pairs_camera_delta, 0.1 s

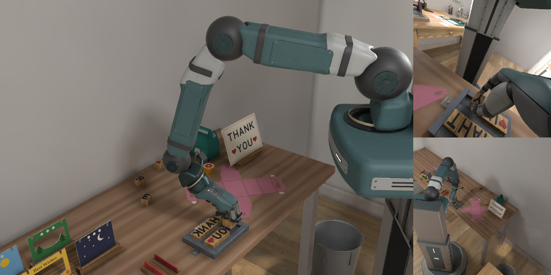R 64 229 1215, 21 74 64, 81 24 -54, 15, tips 15 26 125, 15 68 126, 7 44 69. Base. Camera 811, -3 -89 -45

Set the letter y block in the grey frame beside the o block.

position x=+0 y=+2 z=+1 rotation rx=-0.1 ry=-0.2 rz=-0.3 grip=-15 thumb thumb_x=+1 thumb_y=+7 thumb_z=-1 index index_x=+1 index_y=-6 index_z=-1 middle middle_x=+0 middle_y=+0 middle_z=+0 | base forward=+0 left=+0 turn_left=+0.0
